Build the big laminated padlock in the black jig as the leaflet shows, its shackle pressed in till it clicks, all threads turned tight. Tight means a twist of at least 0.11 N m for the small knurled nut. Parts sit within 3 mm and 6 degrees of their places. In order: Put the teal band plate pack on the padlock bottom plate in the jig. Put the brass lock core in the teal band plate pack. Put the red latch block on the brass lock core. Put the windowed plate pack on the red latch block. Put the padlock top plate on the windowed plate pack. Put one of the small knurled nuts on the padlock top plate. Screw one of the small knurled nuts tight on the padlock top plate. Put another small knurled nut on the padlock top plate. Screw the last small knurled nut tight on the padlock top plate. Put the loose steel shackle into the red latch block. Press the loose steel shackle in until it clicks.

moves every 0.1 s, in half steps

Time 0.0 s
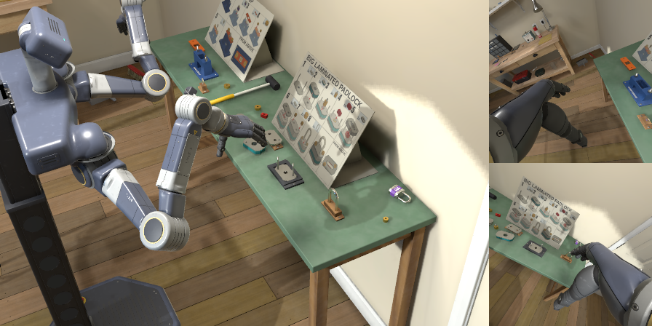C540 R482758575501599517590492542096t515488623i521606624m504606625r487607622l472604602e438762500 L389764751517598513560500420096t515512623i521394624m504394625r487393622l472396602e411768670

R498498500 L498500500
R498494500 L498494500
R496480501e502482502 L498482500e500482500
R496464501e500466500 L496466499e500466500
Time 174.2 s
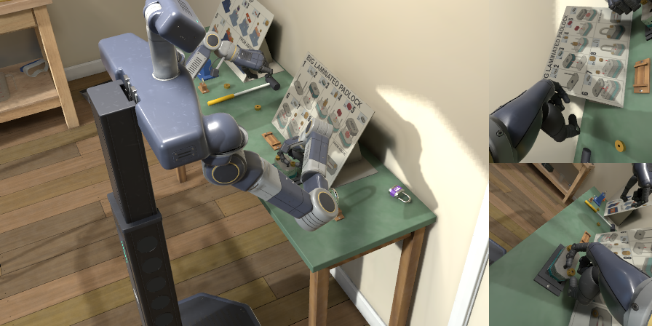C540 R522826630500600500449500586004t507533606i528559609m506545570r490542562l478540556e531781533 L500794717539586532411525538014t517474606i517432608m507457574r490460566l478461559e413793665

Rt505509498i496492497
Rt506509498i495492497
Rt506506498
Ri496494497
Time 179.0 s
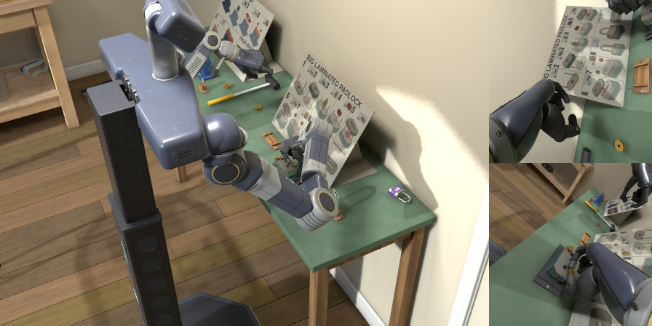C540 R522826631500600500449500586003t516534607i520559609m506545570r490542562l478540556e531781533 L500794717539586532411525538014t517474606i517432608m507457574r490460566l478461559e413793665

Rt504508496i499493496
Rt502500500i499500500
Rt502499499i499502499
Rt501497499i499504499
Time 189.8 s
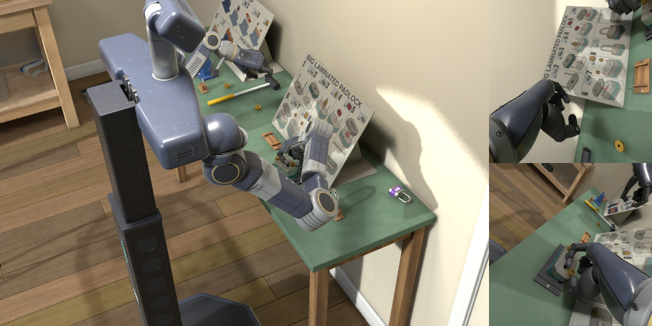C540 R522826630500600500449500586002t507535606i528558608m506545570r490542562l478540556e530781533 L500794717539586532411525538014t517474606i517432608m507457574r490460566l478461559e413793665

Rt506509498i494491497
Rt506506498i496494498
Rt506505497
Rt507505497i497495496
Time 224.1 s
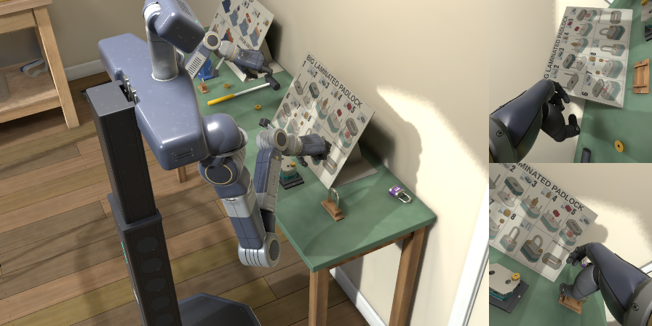C540 R538801608518596523585473544043t515519624i524576626m506579626r490540566l479539560e493804521 L500794717539586532411526538014t517474606i517432608m507457574r490460566l478461559e413793665

R567488419472508522500t500502500i500495500m500495500e593466490
R557498432470506526500t500499500
R542514448474506522500t500508498i499493499m500496499r500500499l500500499
R521524467484504514500t500501500i500498500m500498500r500501500l500501500
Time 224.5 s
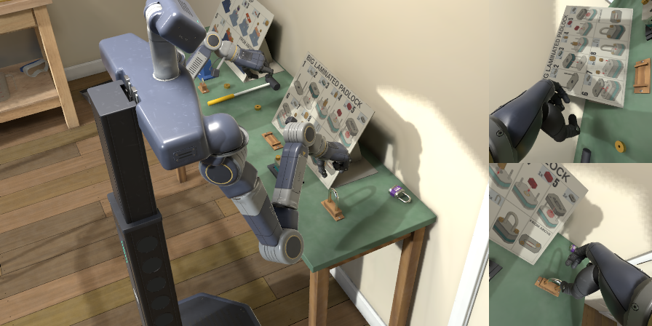C540 R550801592502600503590497543033t515523624i524570625m506572625r490540566l479539559e508798519 L501794717539586532411525538014t517474606i517432608m507457574r490460566l478461559e413793666

R504526484t500509498i500495499m500494498r500501499l500500499
R499520496498500500500t500497501i500502500m501500500r500500501l500500501
Rm500501500
Rm500502501
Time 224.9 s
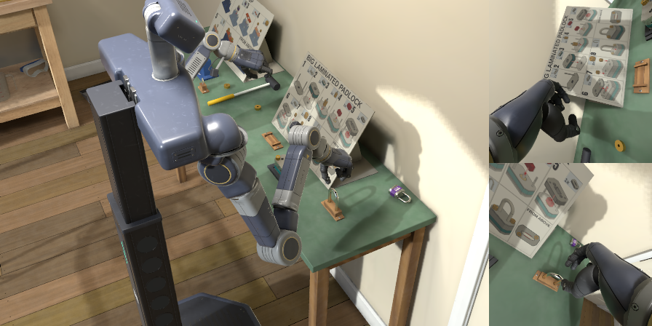C540 R551805591500600500590500543029t515525624i523569625m506570625r490540566l479539560e506799518 L500794717539586532411526538014t517474606i517432608m507457574r490460566l478461559e413793665

hold
R498500498
R498508498
R498518500
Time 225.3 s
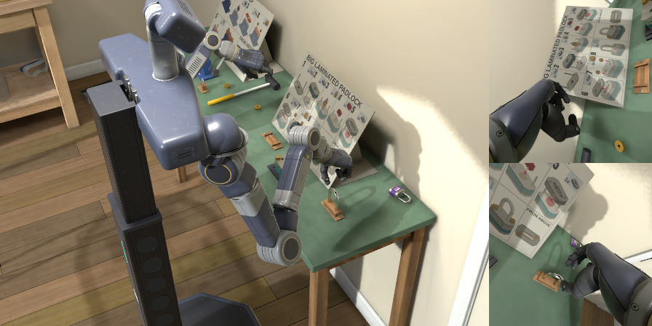C540 R551806591500600500590500543032t515523625i523570625m506571625r490540566l479539560e506799518 L500794717539586532411525538014t517474606i517432608m507457574r490460566l478461559e413793666

R498528500
R498536498
R500536498
R498532498
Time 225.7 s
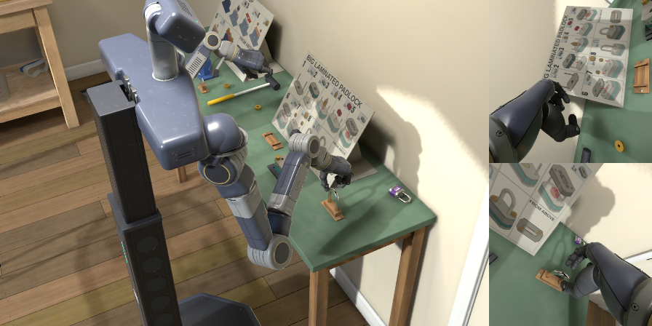C540 R551814591500600500590500543032t515523625i523570625m506570625r490540566l479539560e499802518 L500794717539586532411525538014t517474606i517432608m507457574r490460566l478461559e413793666

R498522498e486504496
R498512498e495500495
R501506496
hold
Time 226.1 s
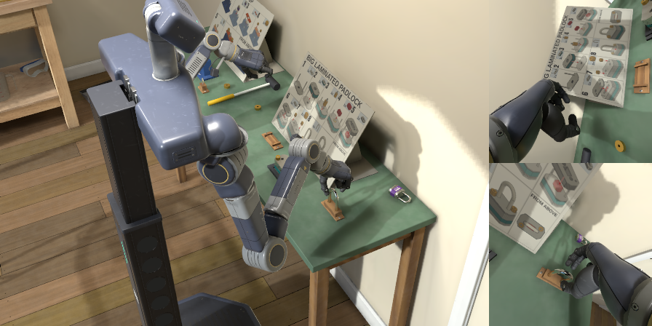C540 R551817591500600500590500543032t515523625i523570625m506570625r490540566l479539560e496803517 L500794717539586532411525538014t517474606i517432608m507457574r490460566l478461559e413793665

hold
Rt500503500i500499500m500498500
Rt500506500i500496500m500495500
Rt500506500m500495500
Rt500506500i500496500m500495500
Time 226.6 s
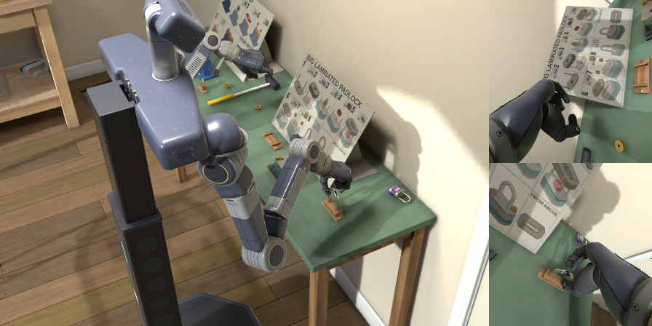C540 R551817591500600500590500543023t515528625i523567625m506566625r490540566l479539560e496803517 L500794717539586532411525538014t517474606i517432608m507457574r490460566l478461559e413793665

Rt500505500i500496500m500495500
Rt500505500i500496500m500495500
Rt500505500i500496500m500495500
Rt499505500i500496500m500495500
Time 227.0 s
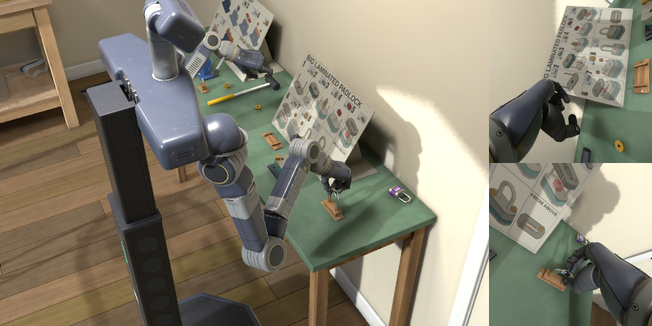C540 R551817591500600500590500543012t516534625i523562625m506560625r490540566l479539560e496803517 L500794717539586532411525538014t517474606i517432608m507457574r490460566l478461559e413793665

Rt499505500i500496500m500495500
Rt500501500i500495500m500499500
Ri500495500
Rt500504499i500499500m500498499
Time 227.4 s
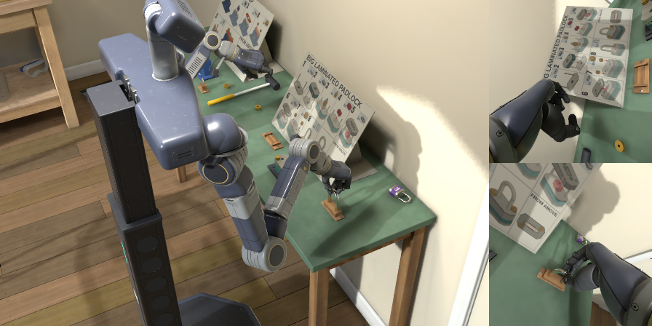C540 R551817591500600500590500543008t515535625i524557626m506558626r490540566l479539560e496803517 L500794717539586532411525538014t517474606i517432608m507457574r490460566l478461559e413793665

Rt501512497i499498499m500495498r500500499l500500499
Rt501518494i499495498m500492497r500500497l501500497
Rt502520493i499492497m499490496
Rr500500497l501500497
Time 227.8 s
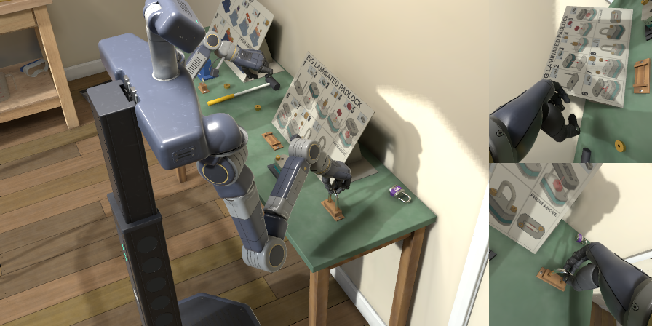C540 R551817591500600500590500543005t515538625i524558626m507558626r490540564l479539558e496803517 L500794717539586532411525538014t517474606i517432608m507457574r490460566l478461559e413793665

Rt501518493m499490495r500500497l500500497
Ri498492497r500500497
Rr500500497l500500498
Rt501516494i498493497m500492496
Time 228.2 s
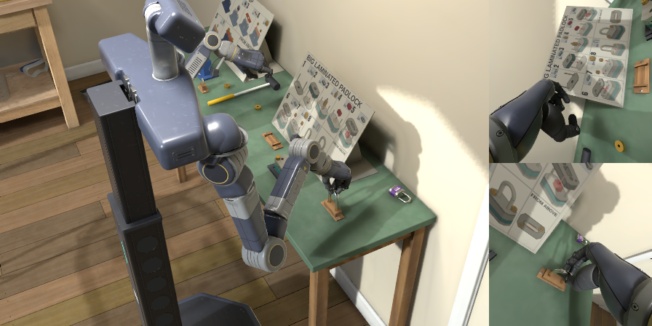C540 R551817591500600500590500543005t515538625i523557625m506557625r491540560l479539554e496803517 L500794717539586532411525538014t517474606i517432608m507457574r490460566l478461559e413793665

Rt501508498i500497499m500496499r500500499
Rt500499500i501500500m500501500r500500502l500500501
Rt500498500i500502500m499502500
Rt500498500i500503500m500503500r500500501
Rt500497500i500504500m500504500
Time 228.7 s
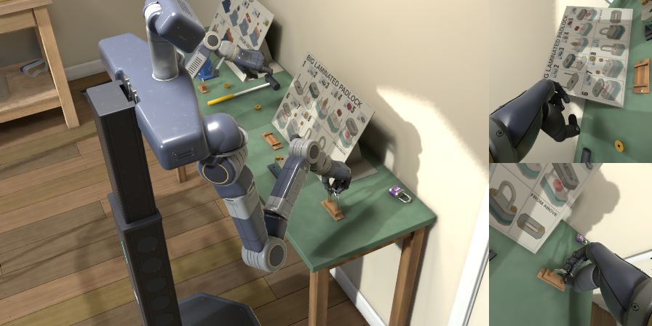C540 R551817591500600500590500543009t515535625i524559625m506560626r491540561l479539555e496803517 L500794717539586532411525538014t517474606i517432608m507457574r490460566l478461559e413793665

Rt500496500r500500502l500500502
Ri500501500m500501500
Rl500500503
Rr500500502
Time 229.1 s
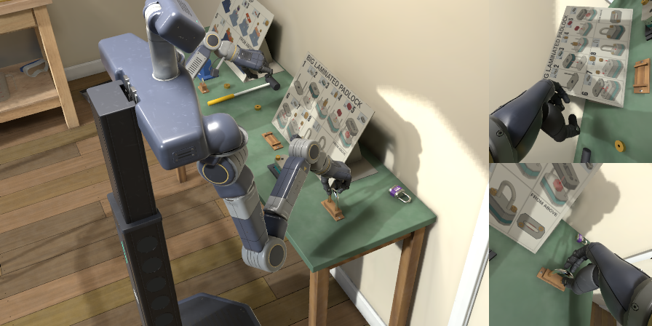C540 R551817591500600500590500543016t515531625i524562625m506562626r491540563l478539557e496803517 L500794717539586532411525538014t517474606i517432608m507457574r490460566l478461559e413793665

hold
Rt500500499r499500502l501500501
hold
Rl500500501
Rr500501501
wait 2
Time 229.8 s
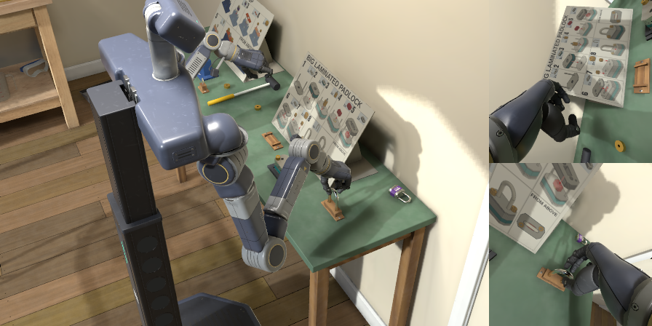C540 R551817591500600500590500543015t515531624i524562625m506562626r490540566l478539560e496803517 L500794717539586532411525538014t517474606i517432608m507457574r490460566l478461559e413793665

R500502498
hold
R498502498
hold
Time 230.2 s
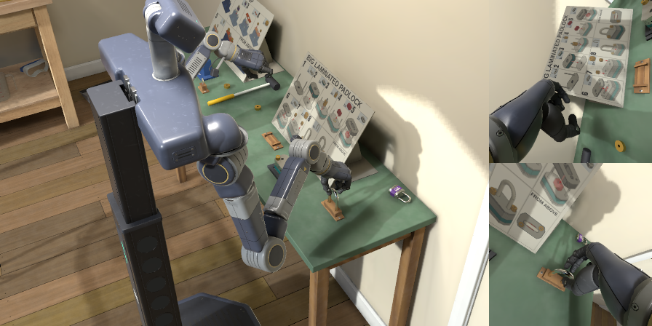C540 R551818591500600500590500543016t515531624i524562625m506562626r490540566l478539560e496803517 L500794717539586532411525538014t517474606i517432608m507457574r490460566l478461559e413793665

hold
Rt500501500i500498500m500497499
Rt500504500i500495500m500494499
Ri500495500
Rt500504500i500495500m500496500
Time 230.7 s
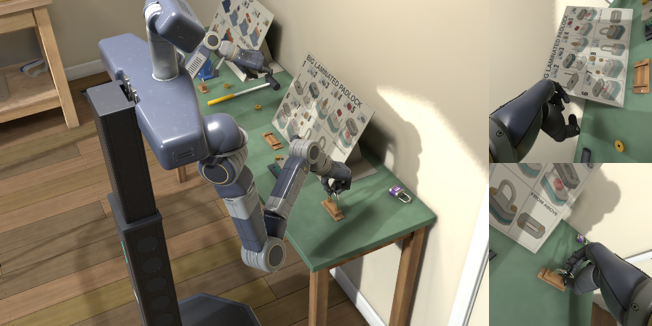C540 R551818591500600500590500543009t515534624i524558626m506557625r490540566l478539560e496803517 L500794717539586532411525538014t517474606i517432608m507457574r490460566l478461559e413793665

Rt500499500i500494500m500501500
Rt500501500i499498500m500499500
Rt501508497i499497498m500497498r500500499l501500499
Rt501516495i498495497m500494497r500500497l501500497
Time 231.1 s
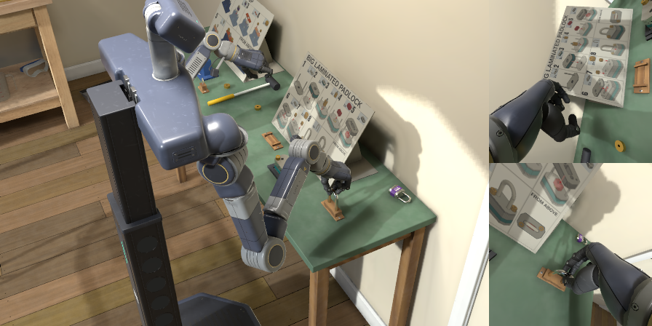C540 R551818591500600500590500543007t515534624i524556626m506556625r490540566l479539559e496803517 L500794717539586532411525538014t517474606i517432608m507457574r490460566l478461559e413793665

Rt502518494i498493497m499493497
Rt502516495i498492497r500500497l501500497
Rr500500497
Rm500492497r500500497l500500498
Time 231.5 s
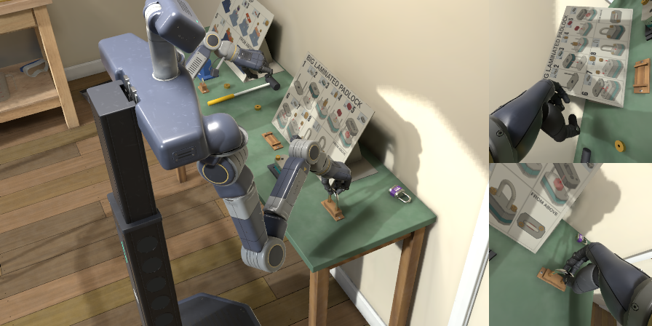C540 R551818591500600500590500543005t515536624i523556625m506556625r490540562l479539556e496803517 L500794717539586532411525538014t517474606i517432608m507457574r490460566l478461559e413793665

Rr500500497l500500498
R498498498
R498492498t501515495r500501497l500501498
R498480498
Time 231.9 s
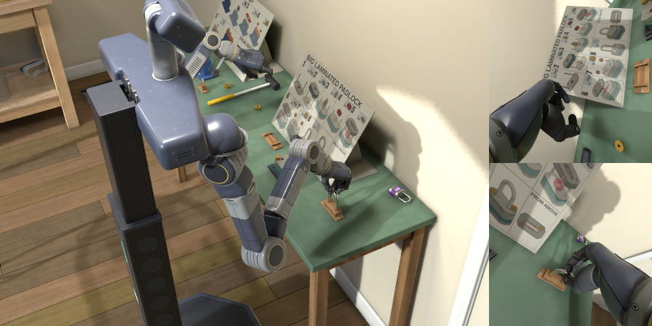C540 R551817591500600500590500543005t515536624i523556625m507556625r490540559l479540553e496803517 L500794717539586532411525538014t517474606i517432608m507457574r490460566l478461559e413793665

R498464498
R498450498m499493496r500501498l500501498
R493440505
R483436518
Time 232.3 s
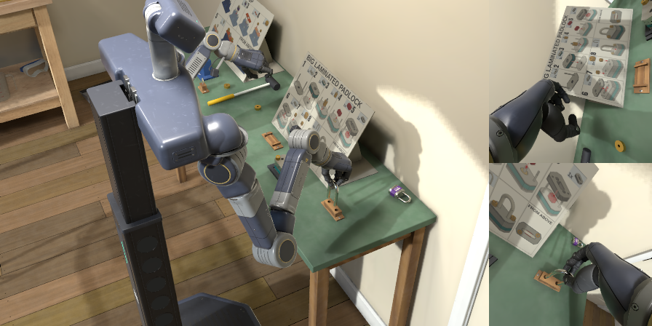C540 R551807592501600500590500543005t515536624i523556625m506556625r490542556l478541551e505800519 L500794717539586532411525538014t517474606i517432608m507457574r490460566l478461559e413793665

R471444534r499502499l500501500
R461458547502502498500
R453472554e540478546
R453480558e535478550
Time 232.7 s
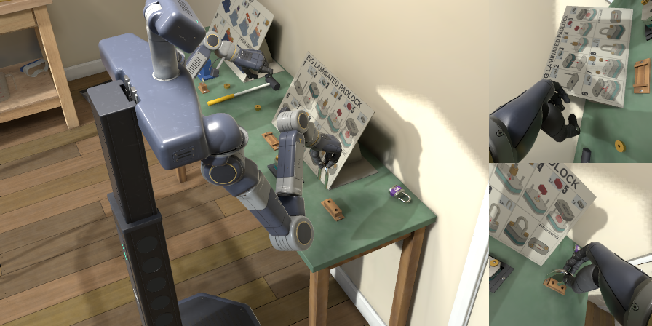C540 R543798601501600501591498542005t515536624i523556625m506556625r490543556l478542551e516794527 L500794717539586532411525538014t517474606i517432608m507457574r490460566l478461559e413793665

R453486558500500498500e526480555
R451490557503500496500e518482557
R451490557
R451490557502500498500
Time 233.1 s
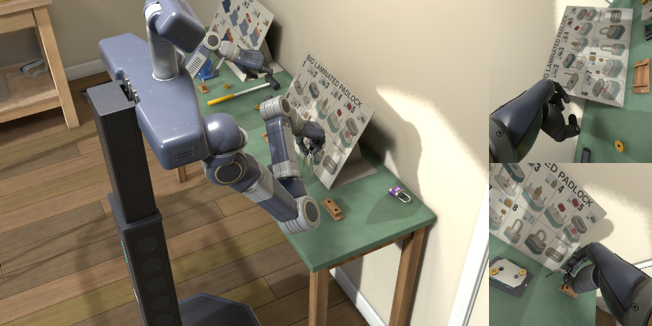C540 R533796615503600501591496542005t515536624i523556625m506556625r490543556l478542551e520790540 L500794717539586532411525538014t517474606i517432608m507457574r490460566l478461559e413793665

R451490559502502498500
R451492559503502496500
R453496556
R453500554502500498500
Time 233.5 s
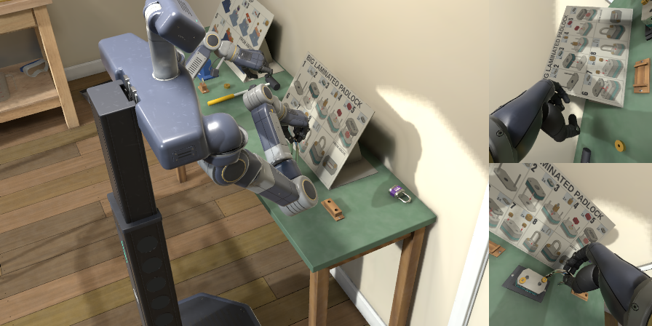C540 R522794628505600502591494541005t515536624i523556625m506556625r490543556l478542551e519786554 L500794717539586532411525538014t517474606i517432608m507457574r490460566l478461559e413793665

R461510543e492486539
R476522527
R488526510
R496522501
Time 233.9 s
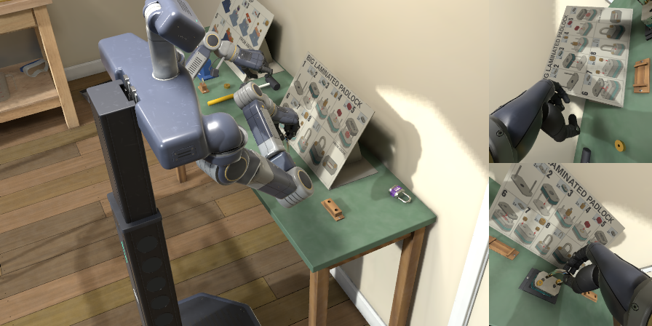C540 R516798635506600503591494540005t515536624i523556625m506556625r490543556l478542551e517785559 L500794717539586532411525538014t517474606i517432608m507457574r490460566l478461559e413793665

R498512498
hold
R499498496500500498500
hold
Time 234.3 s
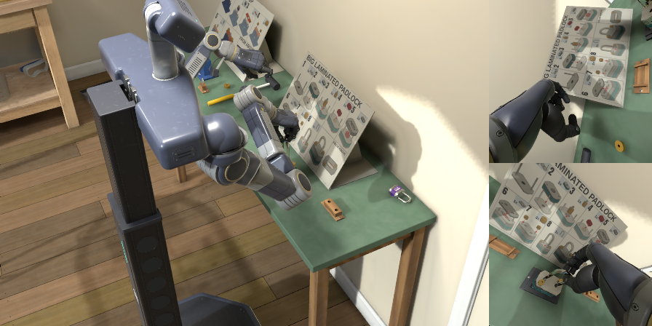C540 R516800635506600503591493541005t515536624i523556625m506556625r490543556l478542551e517786559 L500794717539586532411525538014t517474606i517432608m507457574r490460566l478461559e413793665

hold
R500500498
R500502498500498502500
R501504496
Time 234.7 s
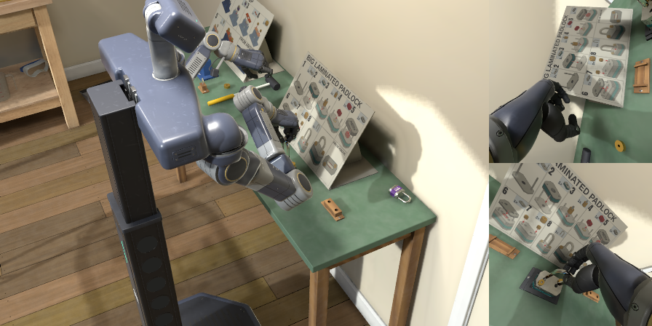C540 R516801635506600503591493541005t515536624i523556625m506556625r490543556l478542551e517786558 L500794717539586532411525538014t517474606i517432608m507457574r490460566l478461559e413793665

R501506496500498502500
R501508496498496502500
R501510496
R500512498
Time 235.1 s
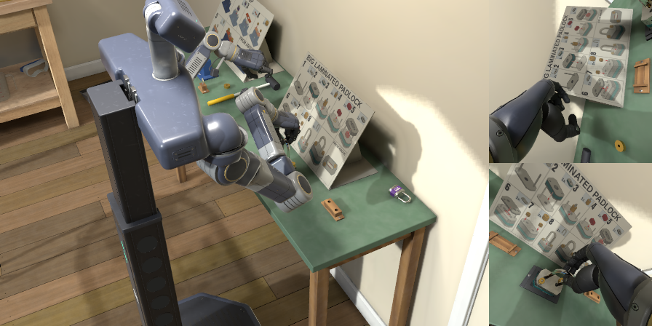C540 R517803635505600502590495543005t515536624i523556625m506556625r490543556l478542551e517787557 L500794717539586532411525538014t517474606i517432608m507457574r490460566l478461559e413793665

R498512498
R499510496t500515495
R499508496
R498506498
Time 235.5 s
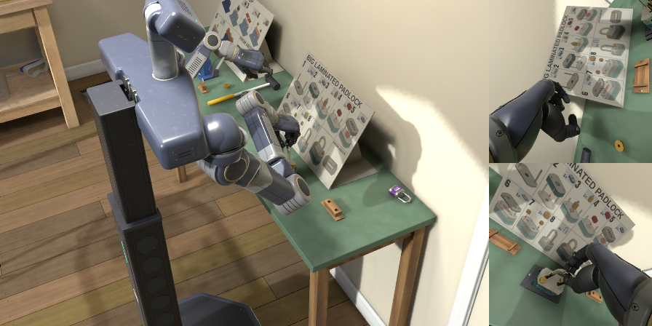C540 R517805635505600502590495543005t514536624i523556625m506556625r490543556l478542551e516788556 L500794717539586532411525538014t517474606i517432608m507457574r490460566l478461559e413793665

R498504498
hold
hold
hold
R498502498
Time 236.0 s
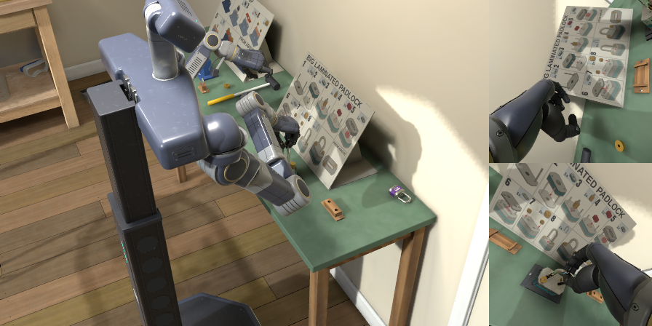C540 R517806635505600502590495543005t514536624i523556625m506556625r490543556l478542551e516789555 L500794717539586532411525538014t517474606i517432608m507457574r490460566l478461559e413793665

R498506498
R499508496
R501510496
R500510498
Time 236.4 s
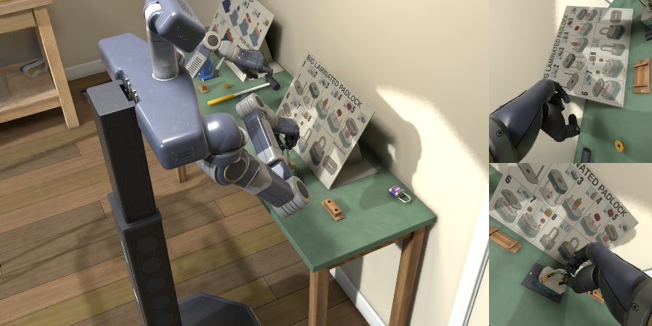C540 R517808635505600502590495543005t514536624i523556625m506556625r490543556l478542551e515790555 L500794717539586532411525538014t517474606i517432608m507457574r490460566l478461559e413793665

R498508498
R498508498
R500506498
R501502496
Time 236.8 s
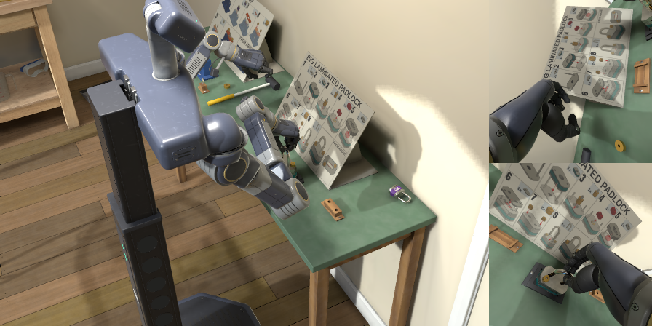C540 R517810635505600502590495543005t514536624i523556625m506556625r490543556l478542551e514790554 L500794717539586532411525538014t517474606i517432608m507457574r490460566l478461559e413793665

hold
hold
R498500498t501512496i499494498m500494497
Rt500504499i500498499m500498499
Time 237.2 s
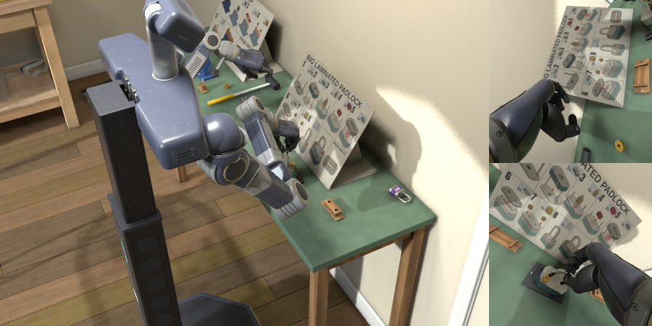C540 R517810635505600502590495543005t515536624i523556625m506556625r490543556l478542551e514790554 L500794717539586532411525538014t517474606i517432608m507457574r490460566l478461559e413793665

Rt500499500i500501500m500501500
Rt500498500i500502500m500502500
Rt500497500i500503500m500503500
hold
